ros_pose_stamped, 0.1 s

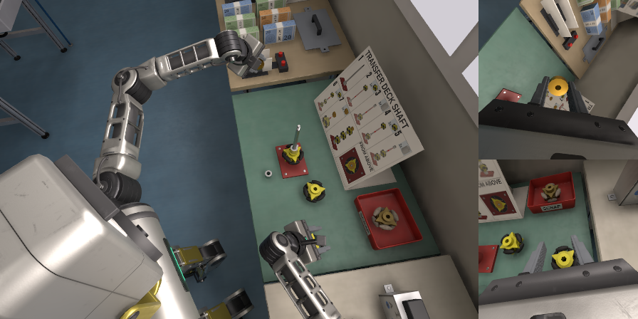R 464 -99 126, 71 -16 -68, -22 -97 0, 49. L 584 443 308, 57 23 -79, 79 13 60, 35. Base. Camera 237 -134 958, 16 42 -89, 86 -50 -8
right_pose: {position: {x: 0.4638, y: -0.0995, z: 0.1259}, orientation: {x: 0.911, y: -0.104, z: 0.396, w: 0.045}}
right_gripper: {position: 0.0491}
left_pose: {position: {x: 0.5841, y: 0.4428, z: 0.3078}, orientation: {x: 0.597, y: 0.734, z: 0.284, w: 0.154}}
left_gripper: {position: 0.0350}
base: {forward: 0.0000, left: 0.0000, turn_left: 0.000}

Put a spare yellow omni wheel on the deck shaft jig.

right_pose: {position: {x: 0.4337, y: -0.0931, z: 0.1030}, orientation: {x: 0.913, y: -0.100, z: 0.392, w: 0.042}}
left_pose: {position: {x: 0.5841, y: 0.4427, z: 0.3080}, orientation: {x: 0.597, y: 0.734, z: 0.284, w: 0.155}}
left_gripper: {position: 0.0248}
